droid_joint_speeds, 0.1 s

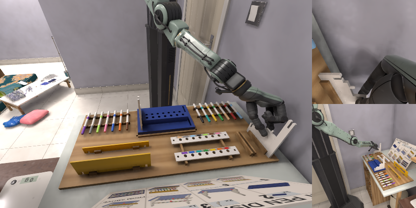R joints -97 44 28 48 -18 -108, -59 811 92, 25 66 -71, -88 45 12, 0, tips 20 43 149, 22 65 151, 8 52 90, -13 48 79. Torso joints 788. Base. Camera 453 913 489, -39 -68 -62, -86 51 -1

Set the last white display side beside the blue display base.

[0.00, 0.00, 0.01, -0.01, 0.00, 0.01, 1.00, 0.000, 0.007, -0.012, 0.003, -0.015, -0.009, 0.000, 0.000, -0.009, 0.000, 0.000, 0.000, 0.000, 0.000, 0.000, 0.00]
